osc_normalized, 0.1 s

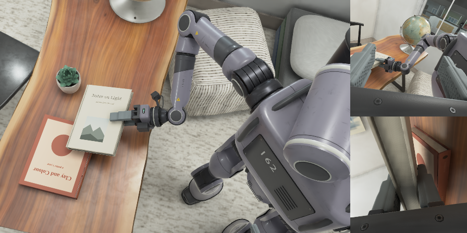R 359 -437 868, 81 -51 -31, -22 22 -95, 27. L 361 52 1273, -20 -98 -7, -97 19 16, 94. Camera 613 -17 2142, -31 -24 -92, -84 53 15

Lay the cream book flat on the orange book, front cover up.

[0.147, 0.013, 0.011, 0.013, 0.009, -0.004, 1.00, 0.000, 0.000, 0.000, 0.000, 0.000, 0.000, -1.00]
